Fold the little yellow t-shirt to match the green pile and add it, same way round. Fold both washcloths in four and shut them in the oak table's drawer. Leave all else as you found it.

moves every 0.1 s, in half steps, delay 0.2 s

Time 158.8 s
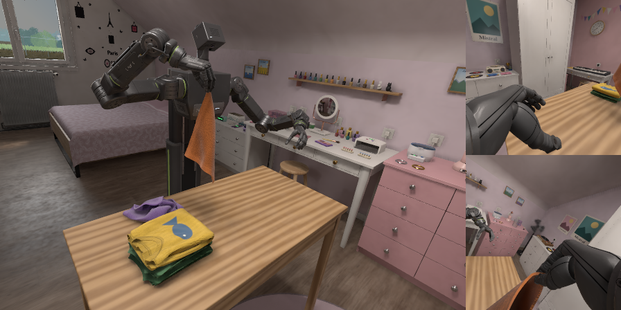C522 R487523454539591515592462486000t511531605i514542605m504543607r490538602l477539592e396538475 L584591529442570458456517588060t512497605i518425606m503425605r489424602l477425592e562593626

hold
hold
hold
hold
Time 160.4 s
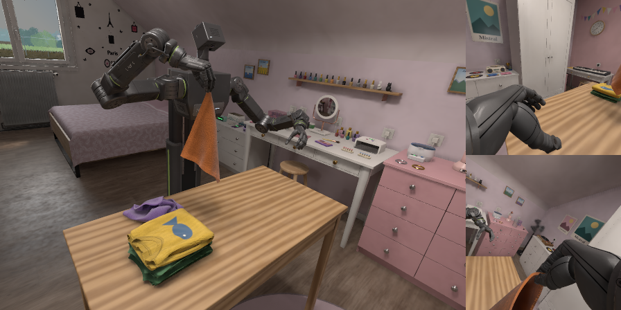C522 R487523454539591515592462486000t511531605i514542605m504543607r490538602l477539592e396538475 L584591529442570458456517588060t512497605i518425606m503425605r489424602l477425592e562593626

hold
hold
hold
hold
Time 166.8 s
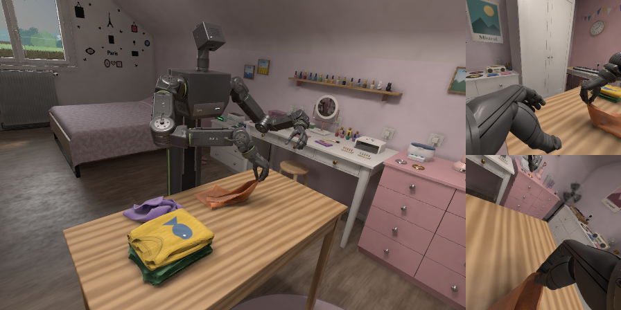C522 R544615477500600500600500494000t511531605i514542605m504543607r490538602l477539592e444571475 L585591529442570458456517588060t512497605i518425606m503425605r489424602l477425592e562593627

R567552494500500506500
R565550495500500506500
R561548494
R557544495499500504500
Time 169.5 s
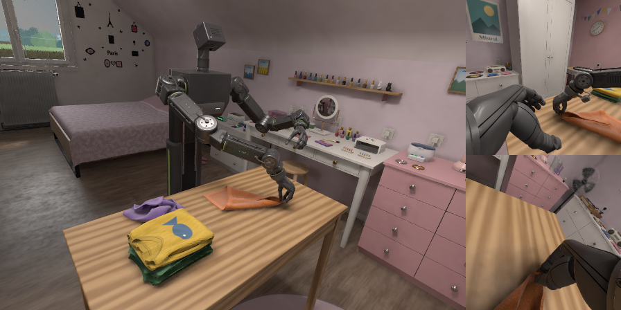C522 R570636475491600500599509494000t511531605i514542605m504543607r490538602l477539592e482571497 L585591530442569458456517588059t512496605i518425606m503425605r489425602l477426592e562593627

R466472503493500498500 L487504499t500499500i500501500m500501500l499498498
R464468504493500498500 L487506499499496504500t500493500i500503500m500502500
R462464504491498498500 L485506498499496504500t501500500i500500499m500501500
R459462503491498496500 L484508496497496505500t500494500i500503500m500502500
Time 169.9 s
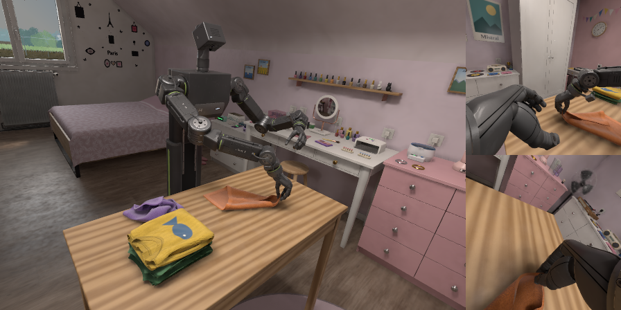C522 R567632475492600497600507493000t511531605i514542605m504543607r490538602l477539592e475571490 L583592529441568456455517587049t513491605i518430606m503430605r490431602l477431593e561594627

R457460503491498496500 L482506496497496505500t500501500i500501500m500501500
R457458501491500496500 L482508496498494507500
R455456502491500496500 L481508497500494506500
R454452500491500496500 L480508495500494506500
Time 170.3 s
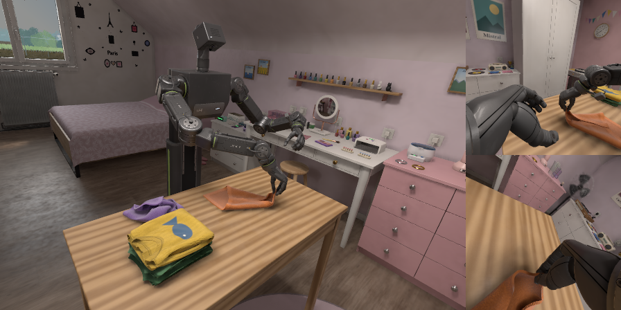C522 R561627476494599492600505494000t511531605i514542605m504543607r490538602l477539592e466570483 L582593529441566454452517586043t513488605i517432605m503432605r490431602l477429591e560596628

R452450500489500497500 L480508495500494506500
R452448500489500497500 L478510496498494507500
R451448501489500497500 L478510494498494507500
R450446499489500497500 L478510494498494507500
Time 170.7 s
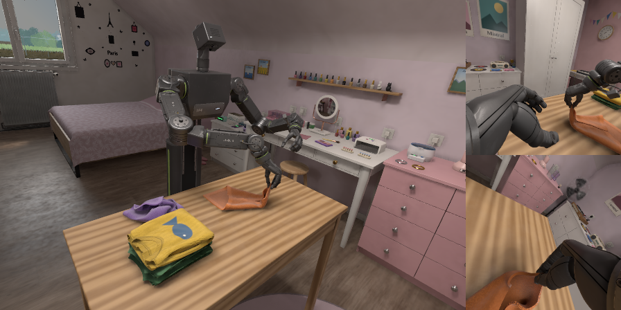C522 R554620475496599486600503493000t511531605i514542605m504543607r490538602l477539592e458568478 L579594528440564452449515585045t513489605i517432605m503432605r490431602l477429591e557597629

R448444500486500495500 L478510494498494509500
R448442498482502496500 L476512494498494509500
R448440498481504497500e455472479 L475512492497492511500
R448438498481506497500 L475514492497492511500
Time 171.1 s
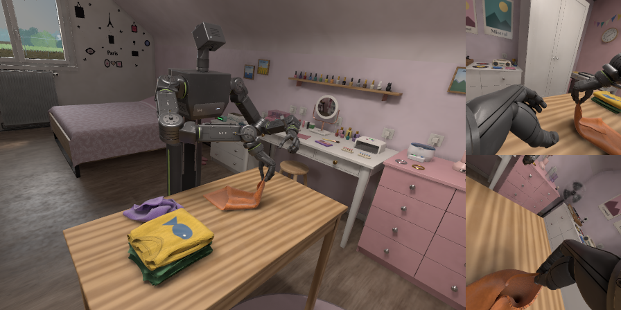C522 R547611475499598479600500493000t511531605i514542605m504543607r490538602l477539592e450566475 L576596527439561449446514583045t513489605i517432605m503432605r490431602l477429591e555599629

R448436498481506497500 L473512491497492511500
R446434498481506497500 L473512491499492511500
R445434496481506497500 L473514491499492511500
R447434496480508495500 L473514491497492513500
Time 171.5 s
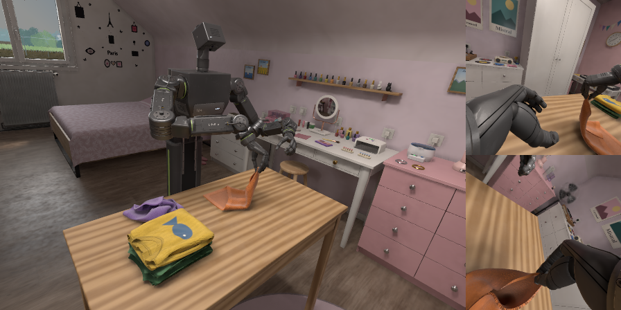C522 R539602474500595469600497491000t511531605i514542605m504543607r490538602l477539592e443562472 L572598525437556446441512580045t513489605i517432605m503432605r490431602l477429591e551602629

R449434495480508495500 L472514489497494511500
R453434496480508495500e468458488 L472512489497494511500
R456436497481506497500e472446487 L472512487497494511500
R460438496481506497500e476438488 L472512489497492511500
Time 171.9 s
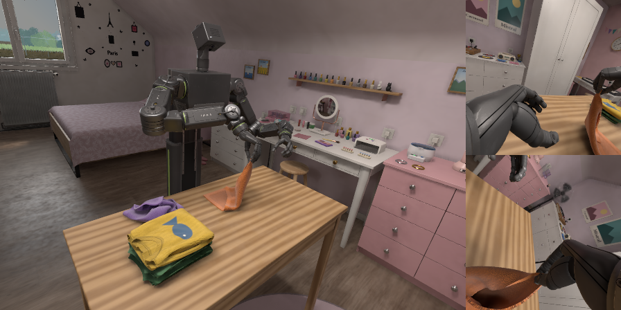C522 R531591473501591459599493488000t511531605i514542605m504543607r490538602l477539592e436558470 L568600524436552443437508578045t513489605i517432605m503432605r490431602l477429591e547604629

R462440498483506498500e481438491 L472512489497492511500
R466440499483506498500e486438493 L472512489498492509500
R468442498483508498500e488436495 L474510488496492509500
R471442500484508500500e489436497 L474510488496492507500e479508493
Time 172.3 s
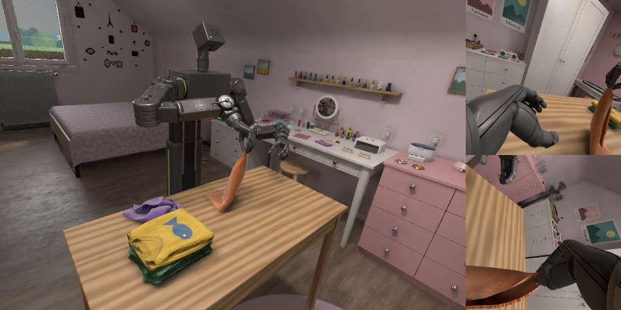C522 R524581472502586449598490485000t511531605i514542605m504543607r490538602l477539592e431549468 L564602521435547440434506575045t513489605i517432605m503432605r490431602l477429591e543607629

R473446499485508500500e491438498 L474510488496492507500e469514492
R475446499485508500500e492438500 L474510486498492507500
R475450499487506499500e488436503 L474510488498492507500
R477450498485506500500e491426506 L476510488498494507500
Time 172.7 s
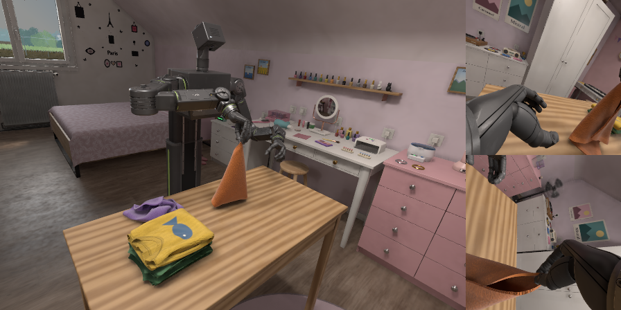C522 R520572472500581442598488482000t511531605i514542605m504543607r490538602l477539592e429539467 L560604519436543436431504572045t513489605i517432605m503432605r490431602l477429591e538608628

R479452499487506499500e492426508 L478508487496494507500
R482454501487506499500e495424512 L478506487495494505500
R484458502489506499500e498428515 L478508489497494505500
R486460502489506499500e498434515 L478506489497494505500
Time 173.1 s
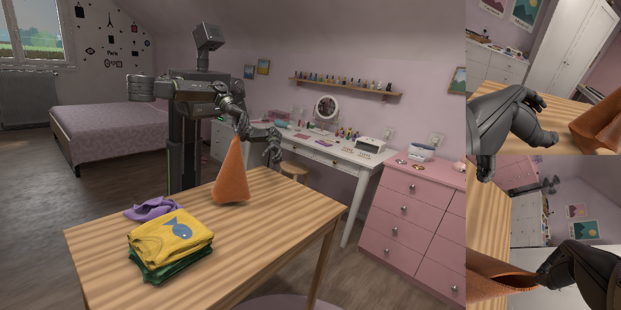C522 R516565471498577436597486480000t511531605i514542605m504543607r490538602l477539592e428528468 L556606517437539433428502569045t513489605i517432605m503432605r490431602l477429591e533611627

R488464501490506501500e500442515 L481506491497494505500
R490466501490504501500e500448515 L483504490497494505500
R490470501492504500500e498454515 L483504492
R492474500492504500500e500458515 L486504493499496504500
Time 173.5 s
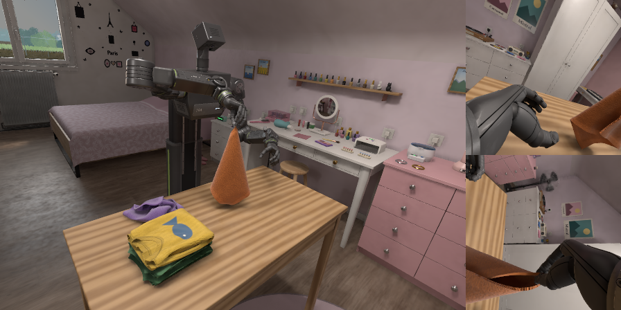C522 R514558471497573432596484478000t511531605i514542605m504543607r490538602l477539592e427518470 L553607515438536430426501567045t513489605i517432605m503432605r490431602l477429591e529612625

R492482502
R496488501
hold
hold
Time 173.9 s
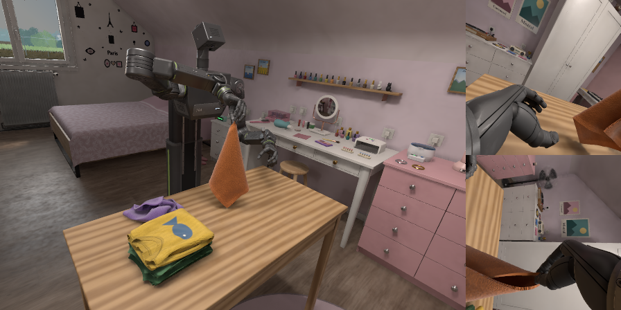C522 R513554470495570429596483477000t511531605i514542605m504543607r490538602l477539592e427511472 L551607513439534429424500565045t513489605i517432605m503432605r490431602l477429591e526613624

R499498502
hold
hold
hold
